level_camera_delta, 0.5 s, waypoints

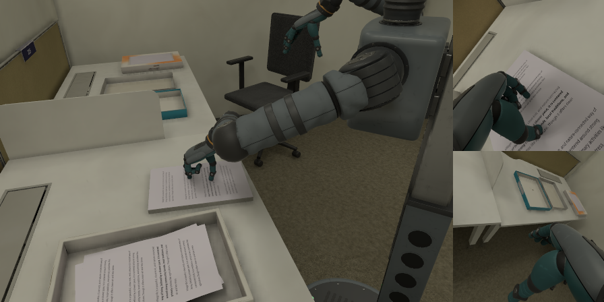R 241 291 1134, 0 100 0, -85 0 53, 96, tips 15 -12 123, 21 106 124, 4 106 125, -13 107 122, -28 104 102. L -103 592 862, 0 100 0, 99 0 -17, 34, tips 14 -12 124, 15 -80 125, 7 -44 74, -10 -40 66, -21 -39 60. Camera 1369, -2 51 86, 100 3 0

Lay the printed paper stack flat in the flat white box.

R500500500500500500500t500500500 L577504531500510500506t504506500i499499500m500500499r500500500l500500500
